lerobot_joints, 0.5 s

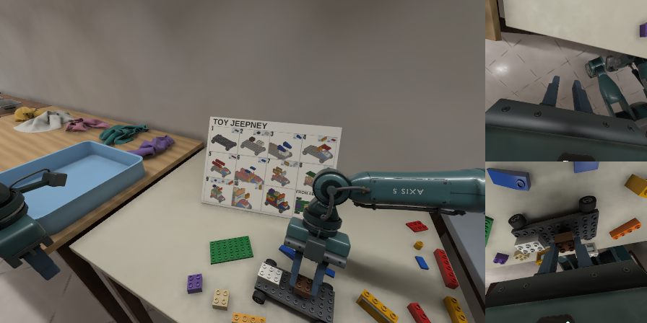R joints 92 51 -104 119 -69 76 92, 313 -149 68, -37 22 -90, -50 -86 0, 30. L joints 113 80 -106 127 97 -93 14, 340 326 149, 0 0 -100, -53 -85 0, 26. Torso joints 290. Base. Camera 119 -7 489, 84 -7 -53, -8 -100 0
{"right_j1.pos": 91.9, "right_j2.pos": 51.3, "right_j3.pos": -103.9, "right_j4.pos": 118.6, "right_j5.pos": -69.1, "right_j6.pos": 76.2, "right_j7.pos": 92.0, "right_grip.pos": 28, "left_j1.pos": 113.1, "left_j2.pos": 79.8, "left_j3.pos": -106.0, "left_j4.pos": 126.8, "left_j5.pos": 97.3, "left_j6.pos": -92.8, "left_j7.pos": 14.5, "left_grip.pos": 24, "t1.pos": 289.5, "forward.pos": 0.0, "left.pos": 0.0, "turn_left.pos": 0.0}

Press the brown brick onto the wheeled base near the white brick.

{"right_j1.pos": 92.6, "right_j2.pos": 51.2, "right_j3.pos": -106.1, "right_j4.pos": 118.6, "right_j5.pos": -69.4, "right_j6.pos": 74.6, "right_j7.pos": 91.3, "right_grip.pos": 0, "left_j1.pos": 113.3, "left_j2.pos": 79.8, "left_j3.pos": -105.9, "left_j4.pos": 126.8, "left_j5.pos": 97.5, "left_j6.pos": -92.9, "left_j7.pos": 14.5, "left_grip.pos": 24, "t1.pos": 288.5, "forward.pos": 0.1, "left.pos": 0.0, "turn_left.pos": 0.0}
